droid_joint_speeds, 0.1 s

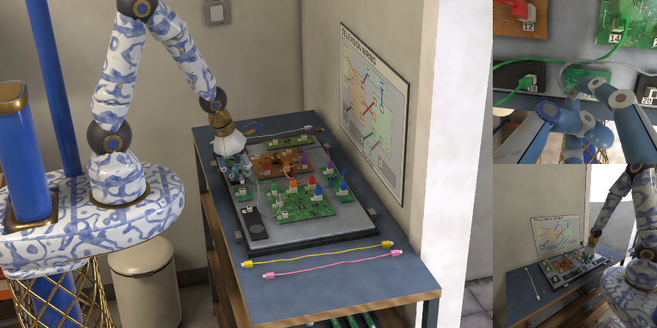R joints -6 14 3 143 10 9 115, 396 62 93, 24 8 -97, -42 -89 -18, 21, tips 0 29 102, 13 4 150, -12 4 149. Torso joints 591. Base. Camera 106 -1583 1053, 16 86 -49, 97 -22 -6

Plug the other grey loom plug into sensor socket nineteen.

[0.40, 0.01, 0.34, -0.01, 0.14, 0.05, -0.30, 0.95, 0.000, 0.000, 0.000, 0.000, 0.000, 0.000, 0.000, 0.000, 0.000, 0.000, 0.000, 0.000, 0.00]
